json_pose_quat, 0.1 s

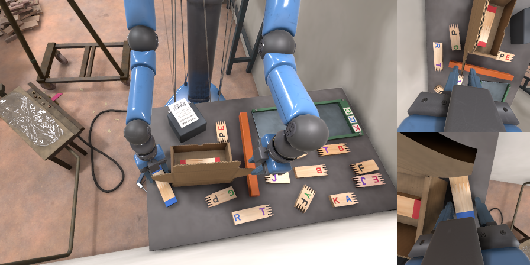R 663 -149 879, 33 18 -93, 49 -87 0, 53. L 674 161 1067, 2 -19 -98, -99 -12 0, 26. Base. Camera 855 -21 1662, -43 2 -90, -3 100 3
{"right": {"position": [0.663, -0.149, 0.879], "rotation": [0.048, -0.949, -0.248, -0.186], "gripper": 0.053}, "left": {"position": [0.674, 0.161, 1.067], "rotation": [0.062, 0.746, -0.659, 0.071], "gripper": 0.026}, "base": [0.000, 0.000, 0.000]}

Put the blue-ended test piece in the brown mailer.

{"right": {"gripper": 0.013}, "base": [0.000, 0.000, -0.001]}
